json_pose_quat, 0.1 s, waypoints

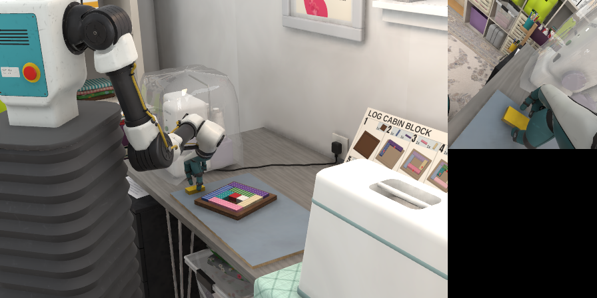R 409 -223 37, 0 1 -100, 68 73 0, 22, tips 15 21 124, 15 73 125, 6 43 74, -10 40 66, -22 39 59. Base. Camera -1312 -894 841, 89 29 -35, 29 -95 -5
{"arm": {"position": [0.409, -0.223, 0.037], "rotation": [0.001, -0.365, -0.931, -0.003], "gripper": 0.022, "thumb": [0.015, 0.021, 0.124], "index": [0.015, 0.073, 0.125], "middle": [0.006, 0.043, 0.074], "ring": [-0.010, 0.040, 0.066], "little": [-0.022, 0.039, 0.059]}, "base": [0.000, 0.000, 0.000]}

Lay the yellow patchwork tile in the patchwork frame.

{"arm": {"position": [0.409, -0.223, 0.029], "rotation": [0.000, -0.357, -0.934, -0.002], "index": [0.015, 0.072, 0.125], "middle": [0.006, 0.043, 0.073], "little": [-0.021, 0.039, 0.059]}, "base": [0.000, 0.000, 0.001]}
